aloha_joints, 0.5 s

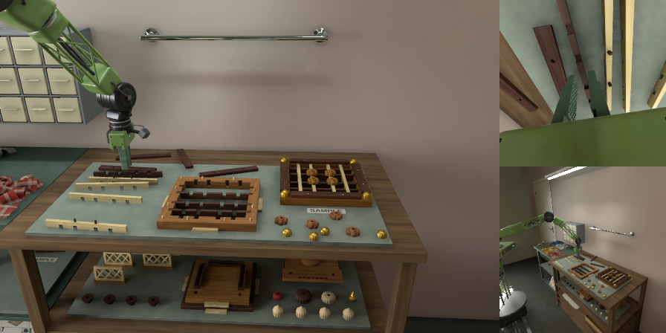R joints -9 68 72 0 40 60, 1035 161 44, 0 0 -100, -77 -64 0, 19. Torso joints 816. Base. Camera 352 -943 625, 69 59 -42, 64 -76 -1
[-0.165, 1.191, 1.255, -0.005, 0.695, 1.048, 0.19, 0.816, 0.000, 0.000, 0.000]

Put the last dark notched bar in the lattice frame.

[-0.164, 1.229, 1.241, -0.005, 0.670, 1.048, 0.19, 0.816, 0.000, 0.000, 0.000]
